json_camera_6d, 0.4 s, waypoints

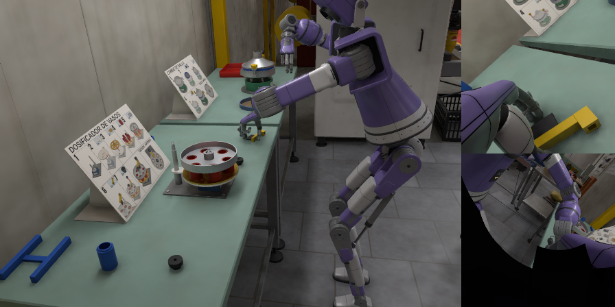R 284 -408 1839, 8 90 43, -23 44 -87, 51, tips 15 14 124, 24 80 126, 6 80 125, -10 40 66. L 96 -77 1751, 8 90 43, 86 16 -49, 54, tips 15 -13 124, 24 -81 126, 6 -81 126, -10 -40 66. Base. Camera 713, -8 -90 -43
{"right": {"position": [0.284, -0.408, 1.839], "rotation": [0.971, 0.031, -0.236, -0.226, 0.437, -0.870], "gripper": 0.051, "thumb": [0.015, 0.014, 0.124], "index": [0.024, 0.080, 0.126], "middle": [0.006, 0.080, 0.125], "ring": [-0.010, 0.040, 0.066]}, "left": {"position": [0.096, -0.077, 1.751], "rotation": [0.512, -0.409, 0.755, 0.855, 0.163, -0.491], "gripper": 0.054, "thumb": [0.015, -0.013, 0.124], "index": [0.024, -0.081, 0.126], "middle": [0.006, -0.081, 0.126], "ring": [-0.010, -0.040, 0.066]}, "base": [0.000, 0.000, 0.000]}

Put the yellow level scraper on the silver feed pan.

{"right": {"position": [0.285, -0.408, 1.839], "rotation": [0.971, 0.031, -0.236, -0.226, 0.438, -0.870], "gripper": 0.041, "thumb": [0.015, 0.019, 0.124], "index": [0.024, 0.075, 0.126], "middle": [0.006, 0.075, 0.125], "ring": [-0.010, 0.040, 0.066]}, "left": {"position": [0.096, -0.077, 1.751], "rotation": [0.512, -0.409, 0.755, 0.855, 0.164, -0.491], "gripper": 0.042, "thumb": [0.015, -0.020, 0.124], "index": [0.024, -0.074, 0.126], "middle": [0.006, -0.075, 0.126], "ring": [-0.010, -0.040, 0.065]}, "base": [0.000, 0.000, 0.000]}
